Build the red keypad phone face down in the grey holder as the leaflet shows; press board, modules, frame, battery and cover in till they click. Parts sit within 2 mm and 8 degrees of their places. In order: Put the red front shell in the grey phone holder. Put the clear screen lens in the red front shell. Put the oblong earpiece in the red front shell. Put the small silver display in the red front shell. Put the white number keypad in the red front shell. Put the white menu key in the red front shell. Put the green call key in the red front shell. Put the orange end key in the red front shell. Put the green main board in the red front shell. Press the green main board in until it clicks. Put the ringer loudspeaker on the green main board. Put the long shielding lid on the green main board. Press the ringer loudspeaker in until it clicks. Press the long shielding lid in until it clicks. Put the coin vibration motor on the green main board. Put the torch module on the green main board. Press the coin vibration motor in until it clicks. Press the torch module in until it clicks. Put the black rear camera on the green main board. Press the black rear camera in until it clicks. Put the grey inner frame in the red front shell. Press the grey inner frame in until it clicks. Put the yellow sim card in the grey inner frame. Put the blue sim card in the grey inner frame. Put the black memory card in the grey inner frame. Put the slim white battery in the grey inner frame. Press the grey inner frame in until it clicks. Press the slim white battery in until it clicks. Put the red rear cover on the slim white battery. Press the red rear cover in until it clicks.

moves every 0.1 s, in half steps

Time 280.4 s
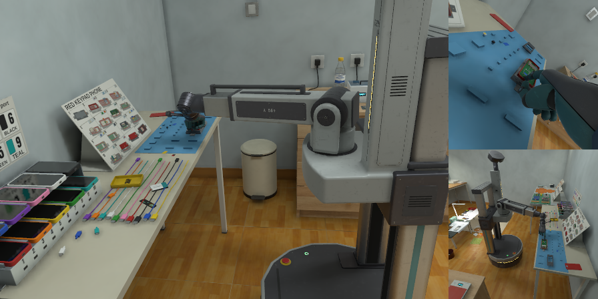C524 R455656639500600508512492599000t533578595i529614613m505529574r492526569l481529565e478607595

R499488504489500498500i499489505
R501482504i499489504
R511476502i499491503
R522476500i499493502
R531484500i500503499
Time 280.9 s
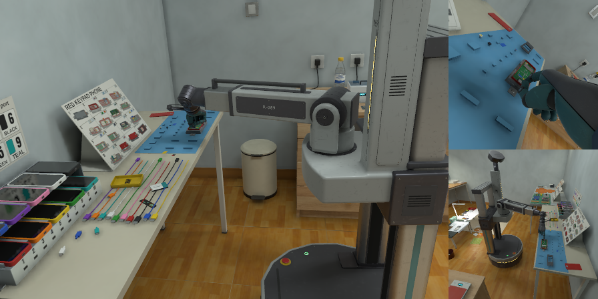C524 R458650639500600504512496599000t533578595i528601619m505529574r492526569l481529565e480601597

R531494500i500508497
R518500501
Ri500505498
hold
hold
hold
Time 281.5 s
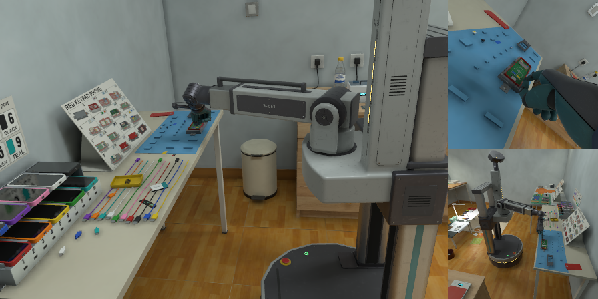C524 R462649639500600503512497599000t533578595i529610616m505529574r492526569l481529565e484601597

R497500525
R494500554500498500500
R492500575500496500500
R491500583500494500500
R493506571
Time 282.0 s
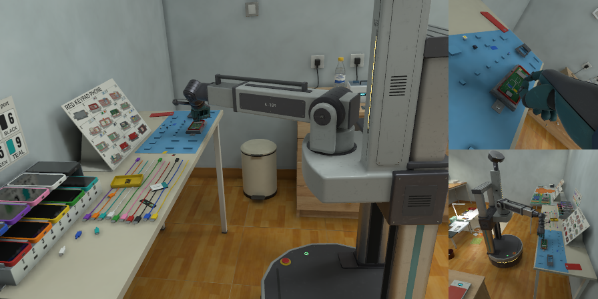C524 R461649654500600503509497600000t533578595i529610616m505529574r492526569l481529565e482600610

R498514551502498500500
R499520525
R499518506
R498512498
hold
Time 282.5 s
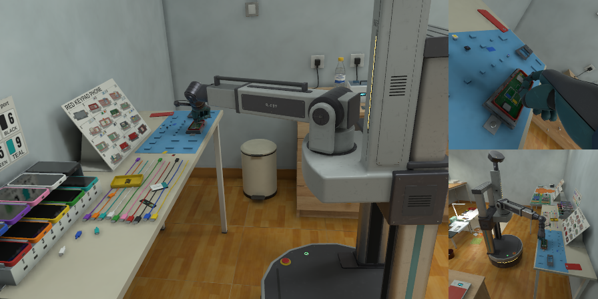C524 R460653661501600504508496600000t533578595i529610616m505529574r492526569l481529565e481604616

R498502498
R496502499
R492502500500508500500
R490502500500516500500i501500500
R492508500500512500500
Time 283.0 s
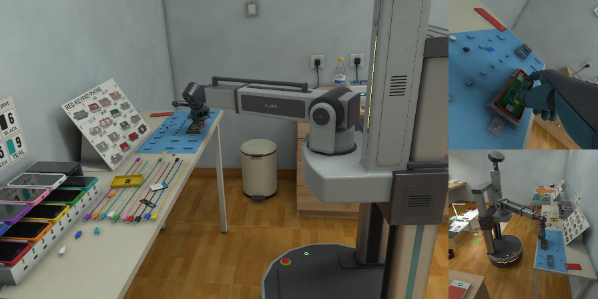C524 R459654661501600504514496599000t533578595i528610615m505529574r492526569l481529565e479604616

R498514498
R500518498
R498522498
R498524500
R498524502i500496502
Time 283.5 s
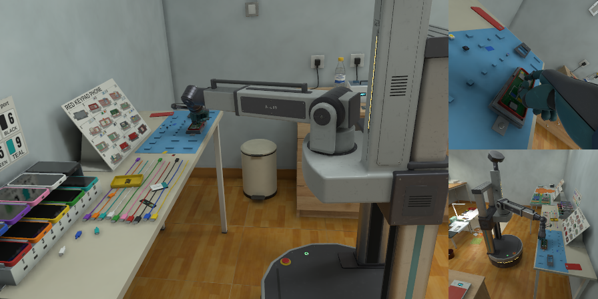C524 R459656660500600507516493599000t533578595i529616613m505529574r492526569l481529565e478607615

R498524502i500492504
R498524502i500491505
Ri500489505
hold
R499520504i500489505
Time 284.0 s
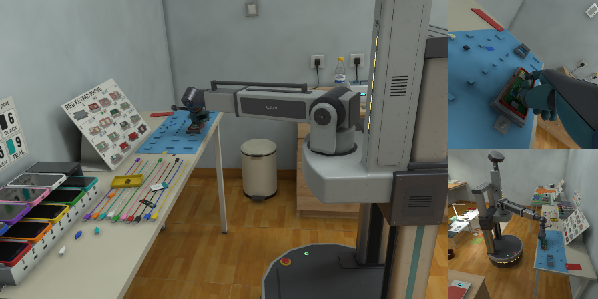C524 R459656660500600509516491598000t533578595i529617612m505529574r492526569l481529565e478608614

R499516504i500489505
R501506504i500488505
R501496504i500487506
R499490504i499487506
R501484504i499487505
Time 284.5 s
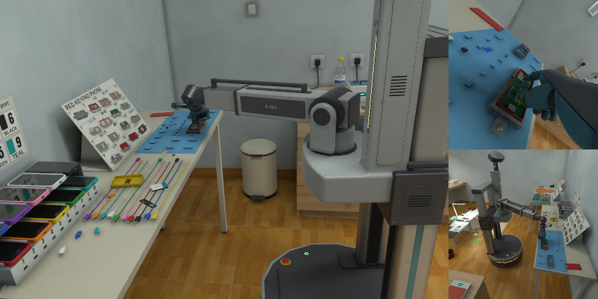C524 R459654661500600506516494599000t533578595i530610616m505529574r492526569l481529565e478605615

R510478500i499489504
R522476498i499494502
R530482496i500505498
R529494494i500507497
R518500497i500508497
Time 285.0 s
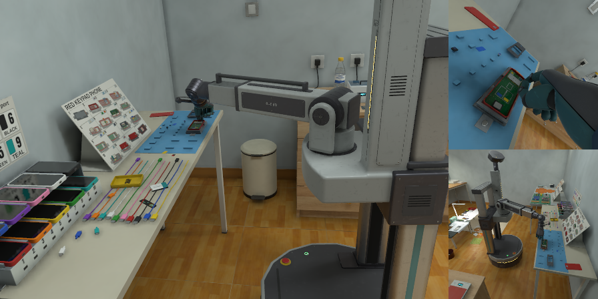C524 R465650660500600504516496599000t533578595i529605618m505529574r492526569l481529565e484601615

Ri500505498
hold
Ri500502499
R496500499
R478498502
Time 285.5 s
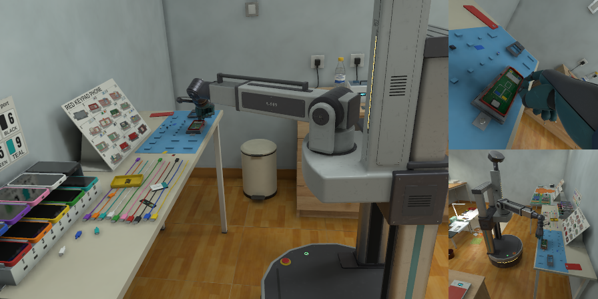C524 R465650660501600504516496599000t533578595i529610615m505529574r492526569l481529565e484601615

R462498503
R464508503498500500500
R478518502
R488518502500500500500
R496514501
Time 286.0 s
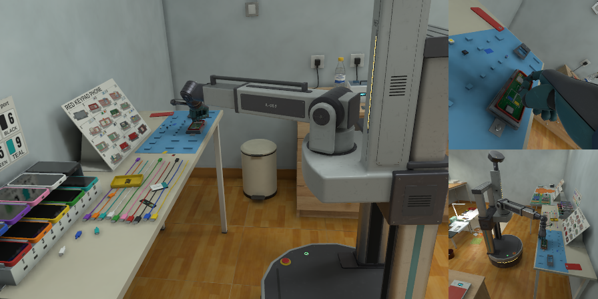C524 R459653661501600503516497599000t533578595i529610615m505529574r492526569l481529565e478603616

R500514498
R500516498
R498516498
R498520498
R500522500
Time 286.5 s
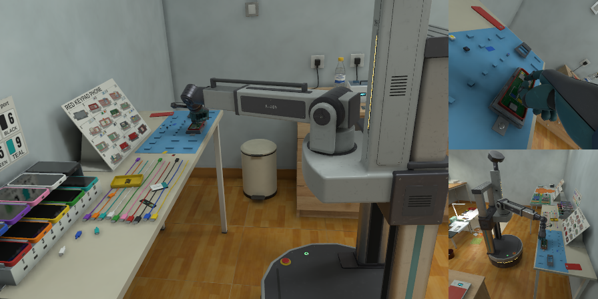C524 R459655660500600505516495599000t533578595i529615613m505529574r492526569l481529565e478606615

R500524500i501497502
R498522500i501497502
R498522502i501495503
R499522504i500492504
Ri500490505
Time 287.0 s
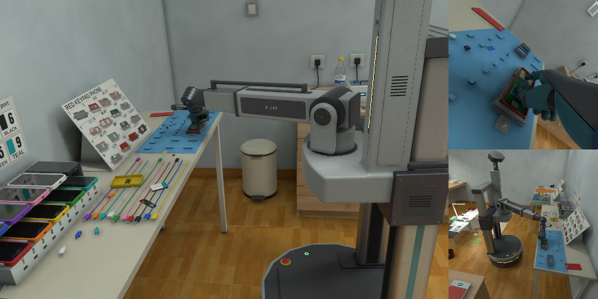C524 R459656660500600508516492598000t533578595i529617612m505529574r492526569l481529565e478608614

R499518504i500488505
R499514504i500487505
R499506504i500486506
R499496504i500488505
R499488504i500489505
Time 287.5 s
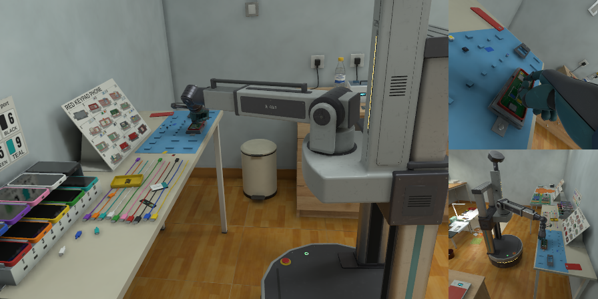C524 R459655661500600506516494599000t533578595i529610616m505529574r492526569l481529565e478606615

R500482502i499489504
R510476498
R522474498i499500500
R530482496i500507498
R529496494i500508497
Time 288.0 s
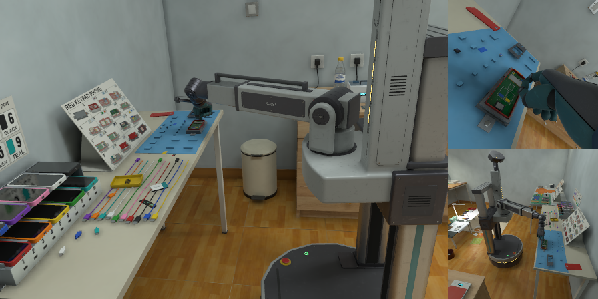C524 R464649660500600503516497599000t533578595i529606618m505529574r492526569l481529565e482600615

R516500497
R504500499
hold
Ri500501500
hold
Rt499493507i498500501m500500501
Rt496470523i493497502m501502504r500501502
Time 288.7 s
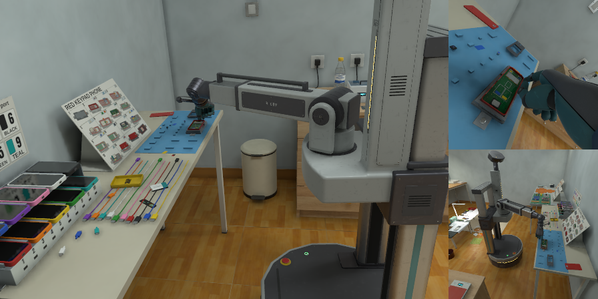C524 R465649660501600503516497599000t532575598i528610616m505529575r492526569l481529565e484600615

Rt491441529i490494502m501504509l501501502
Rt484424520i491494502m501504508r500503506l501502504
Rt486437506i493496501m500504507
Rt490462498m500504505l501501502
Rt496485497r499501502l501501501
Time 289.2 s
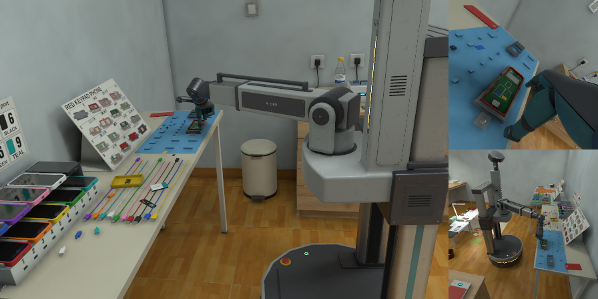C524 R465649660501600503516497599062t516493622i516604618m506535585r492529575l481530568e484600615

Rr499501502l501501501
R496500503t499502500i500498501r499502503l501502502
R487490517t500506500i500495502
R476480535t500509500i500492502
R463486560498502500500t500510500i500491503
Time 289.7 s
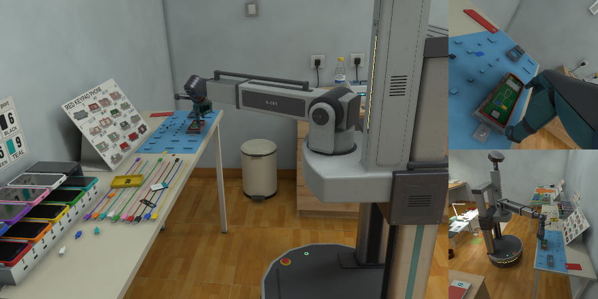C524 R462647665501600503516497599054t515498622i515597620m506536586r491531578l481532570e481599619

R454496578t500510497i500491501
R447500585498502500500t500512490i500492497
R447500583498502500500t500510487i500491491
R448500581t500509488i500490487
R453502574500500500500t501508492i501490487
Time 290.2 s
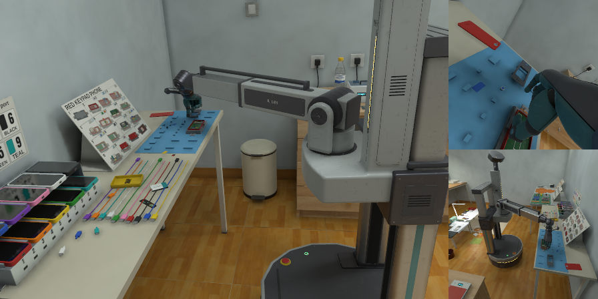C524 R448647687501600500518500598030t516514609i515582611m506536586r491531578l481532570e466597641

R467512551t501509494i501490491
R483520526500500502500t501510496i501490496
R492514510t501511498i501490499
Rt501511499i501490499
Ri501495500
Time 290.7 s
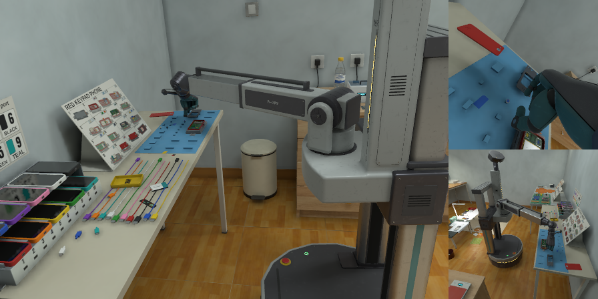C524 R444650693500600500518500598007t517529604i518567605m506536586r491531578l481532570e461600649

Rt500499499i500499499m500500499r500500499l501500499
Rt499494500i500499500m500500501r501500500l501500500
Rt500497500i501496499r501500500
Rt500502501m500500501r500500501
Rr499500500
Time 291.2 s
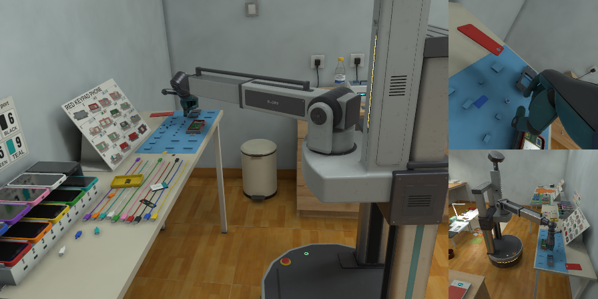C524 R444650693500600500518500598006t517529604i519563604m506536587r492531578l482532570e462600648

Rt500504500
Rt500502499i499500500
Ri500497499m500500498r500499498l501500499
Ri499499501m500500499r500500499l500501500
R494508501500498500500i500500501
R482522503500494500500t500503499i500498499m500500499r500500499l501500500
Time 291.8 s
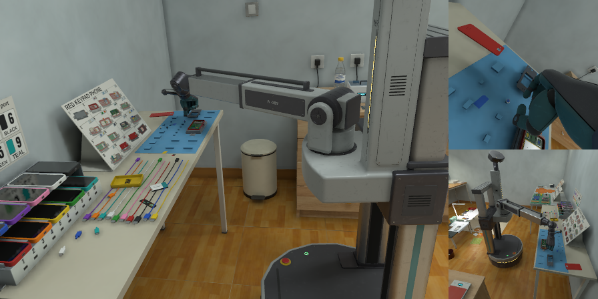C524 R444650693500600500517500599003t517531603i518562605m506536586r491531578l481532570e461600649

R476532504500492500500t500502501i500501500m500500501r500500501l501500501
R480530504500494500500r500500501
R488524502500496500500t500500501i500501501
R494520501r500500499
R498514498r500500499
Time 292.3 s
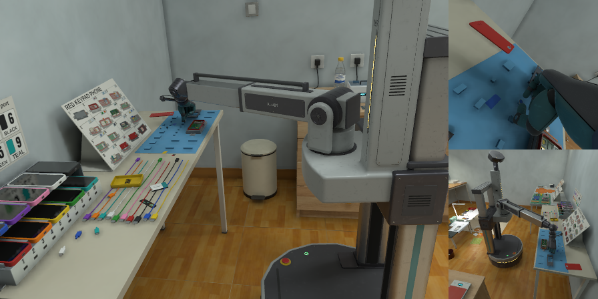C524 R440658694500600500512500599001t517533604i518562605m507536587r491531579l482532570e459607650

hold
hold
Rt500502500i500498500
Rt500505500i500495499
hold
Ri501495499
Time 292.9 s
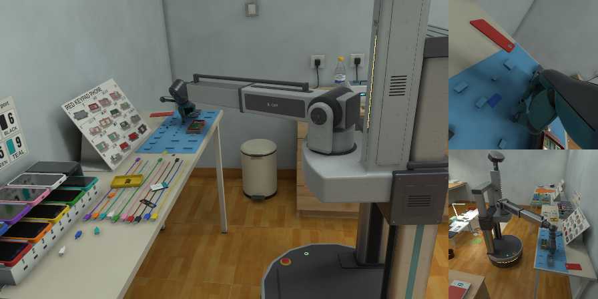C524 R440658694500600500512500599000t517537604i519558604m507536587r491532578l482532570e459607650

Rt500502500i501495499
Rt500499500i500498499
Rt500499498i500498498m500500499r500499498l500500499
Rt501501497i501497497m500498496r500499496l501499497
Rt501504498i501496498l502499496
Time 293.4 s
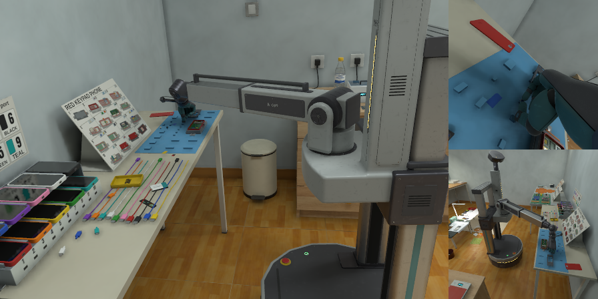C524 R440658694500600500512500599000t517537603i519555602m507536586r491531577l482532569e459607650

Rm500498496r500499496l502500496
Rt500503499i500497499m500498496r500499496l502500496
Rm500498496r500499496l501500497
Rm500499496r500499496l500500497
Rr500499496
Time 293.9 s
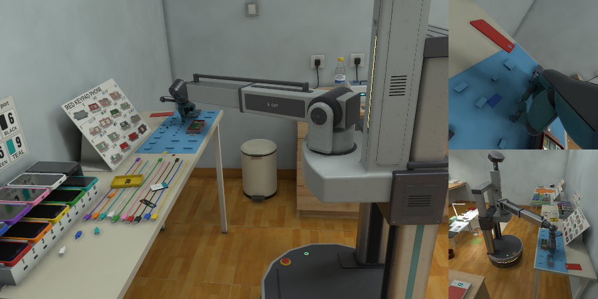C524 R440658694500600500512500599000t518538604i519555603m507533578r492529571l483531562e459607650

hold
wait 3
R500500500
hold
hold
R498498500
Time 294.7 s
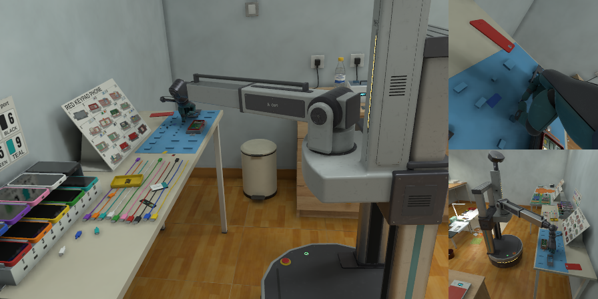C524 R440658694500600500512500599000t518538604i519555603m507533578r492529570l483531562e459607650

hold
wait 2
R500498498
hold
hold
R498498500
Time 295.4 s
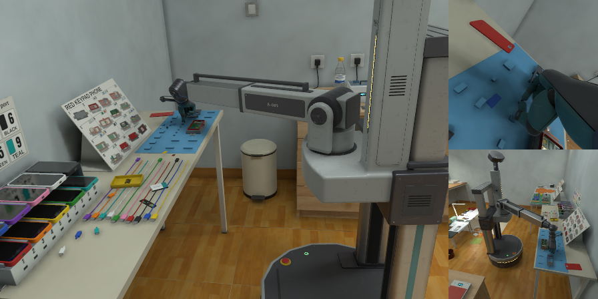C524 R440658694500600500512500599000t518538604i519555603m507533578r492529570l483531562e459607650

R500496500
R500494500
R504492499
R508488499
R516482497
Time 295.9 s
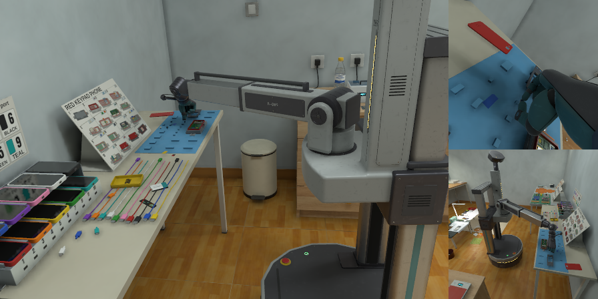C524 R441655694500600500512500599000t518538604i519555603m507533578r492529570l483531562e460605650

R520480496
R514486497
hold
hold
hold
R505474495
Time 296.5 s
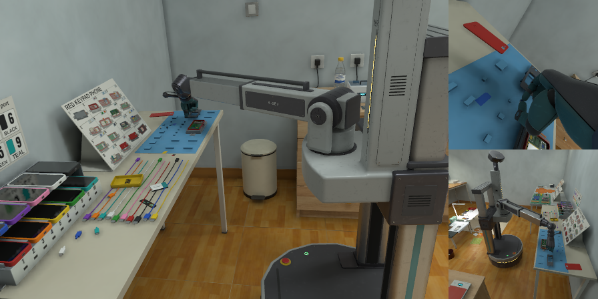C524 R444653694500600500512500599000t518538604i519555603m507533578r492529570l483531562e463603649

R518452486500502500500
R545464467500504500500
R568488452500506500500
R575502447500506500500t499503498m500500498r500501498
R570510450500506498500t499504497i501495497m500500497r500500497l501500500
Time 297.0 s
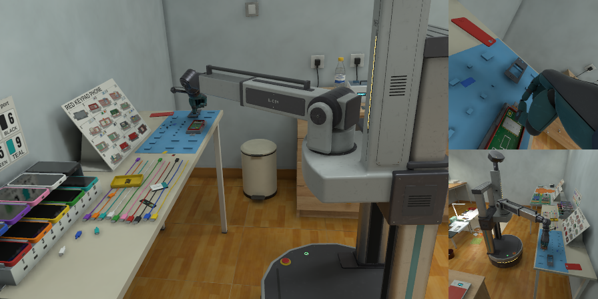C524 R458647684499600500516500599000t518538604i519555603m507533578r492529570l483531562e475597639

R543524467m500500497l501500499
R514532487498502500500m500500497r500500496l501500499
R500524498i501496498l501500499
Rt500502498i501497498m500500501r500500498l501500501
Rr500500501l501500503
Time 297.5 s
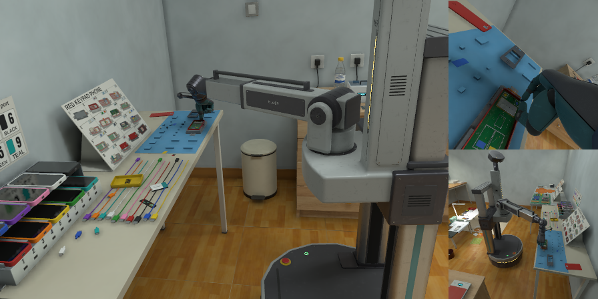C524 R463652680499600500518501598000t517538604i520555603m507533574r492529567l483531559e480602635

Rm500500503
Rl500500503
R498506498502500498500
R498514498
R498514498
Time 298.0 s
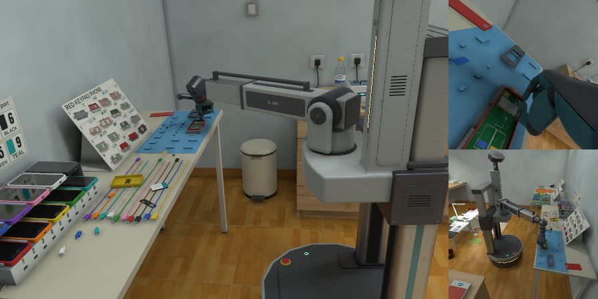C524 R463653680501600500518500598000t517538604i520555603m507533577r492529569l483531562e480603635

R498508498m500501501r499500500l501500502
hold
R498502500t500502499i500498499m500500501l500500501
Rt500501500i500499500m500499500r500500499
Rt500499500i500501500m500499499l500500499
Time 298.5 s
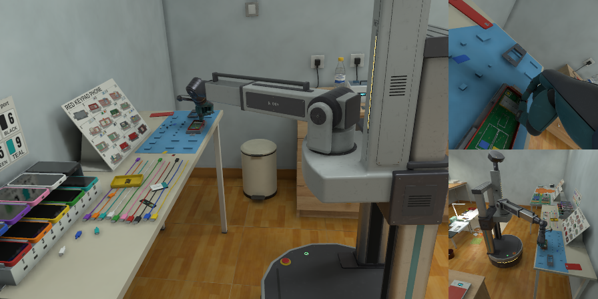C524 R463655680500600500518500598000t517538604i520555603m507533578r492529570l482531563e480604635

hold
Rt500498500
Rt500496500i499505501m500501504r500501503l500501502
Ri499506501m500502506l501500504
Rt501498500i499505501m499503507r500502505l501500505
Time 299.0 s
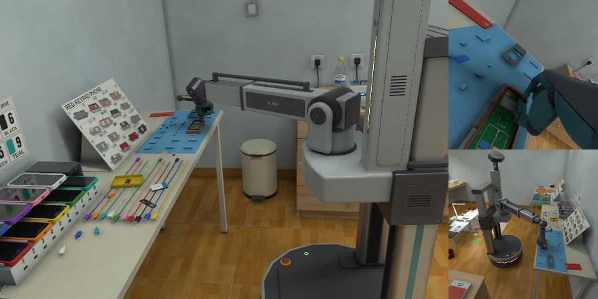C524 R463655680500600500518500598000t517534604i519559604m507534580r492530572l482531564e480604635

Rm499502505r500501503l500501505
Ri499502501r500501503
Ri499502501
Rl500501502
Ri499503501
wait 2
R506482497i500501501
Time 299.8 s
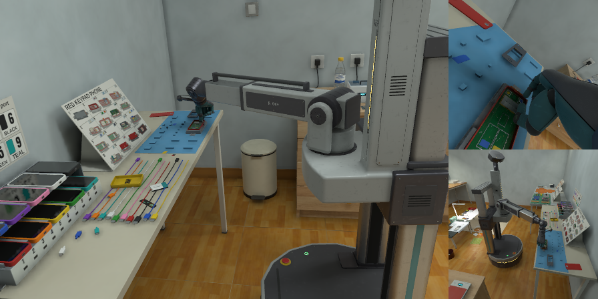C524 R463655680500600500518500598001t518534604i518563605m506536585r492531577l482532569e480604635

R511464496i500499500m500501501r499500501
R519466494l500500501
R521480492
R513490495m500500501
Rl501500501
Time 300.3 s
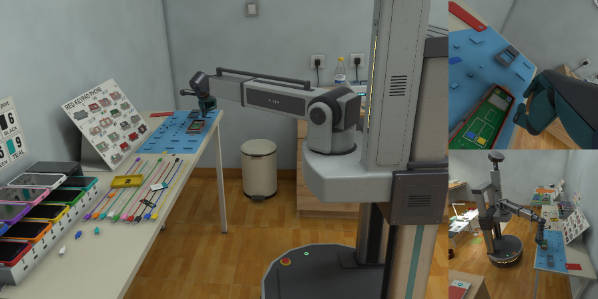C524 R468648679500600500518500598001t518534604i518562605m506536586r491531578l481532570e484599633

R498500500
hold
hold
hold
B504498500
B516494500
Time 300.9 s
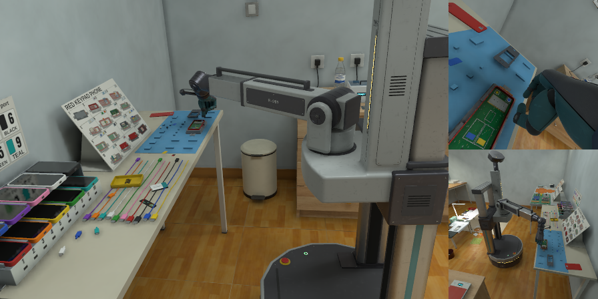C524 R467647679500600500518500598000t518534604i518562605m506536587r491531578l482532570e483598634

B529489500
B537486501
B537486501
B527490500
hold
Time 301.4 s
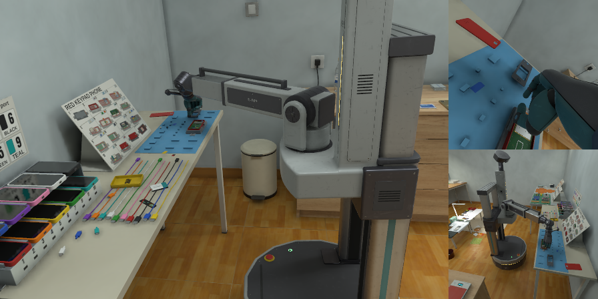C524 R449649687501600500518500598000t518534604i518562605m506536587r491531578l482532570e467598641

hold
hold
hold
hold
R478496492
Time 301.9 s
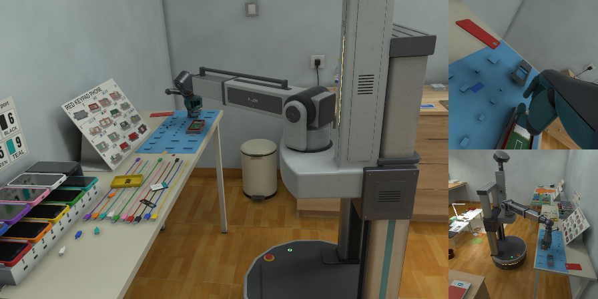C524 R449648686500600500518500598000t518534604i518562605m506536587r491531578l482532570e466598641

R456490484500502500500
R435492478500504500500
R419498473
R415500469500502500500
R415500469500504500500
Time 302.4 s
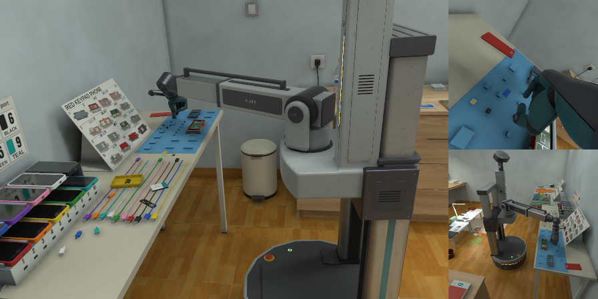C524 R430647679501600500521500598000t518534604i518562605m506536587r491531578l482532570e450597637

R417500471500504500500
R426502473500504500500
R450512481
R474518491
R489512496
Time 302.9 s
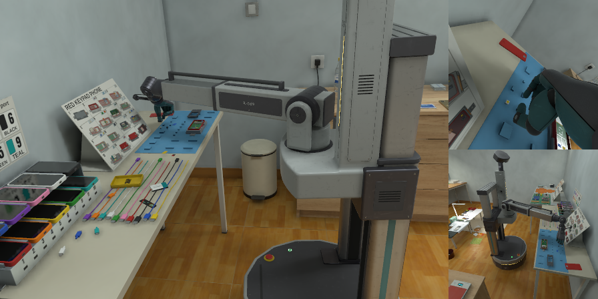C524 R416649674501600500523499597000t518534604i518562605m506536587r491531578l482532570e434599633

hold
R500502500
hold
hold
hold
R491516504500498502500
